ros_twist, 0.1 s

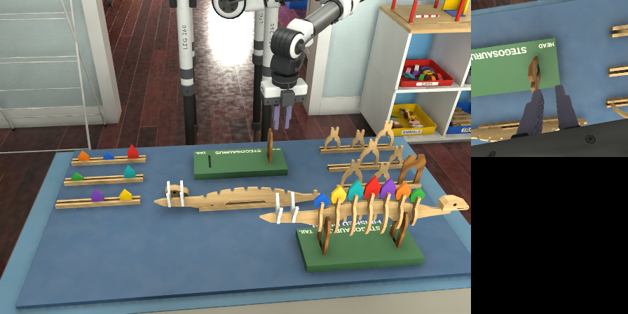R 628 106 155, 0 0 -100, -11 99 0, 18. Base. Camera 1569 -99 739, -81 7 -59, 8 100 1

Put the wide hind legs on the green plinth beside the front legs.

twist: {linear: {x: 0.060, y: 0.173, z: 0.008}, angular: {x: 0.00, y: 0.00, z: 0.70}}
gripper: {position: 0.026}
cmd_vel: {linear: {x: 0.000, y: 0.000}, angular: {z: 0.00}}
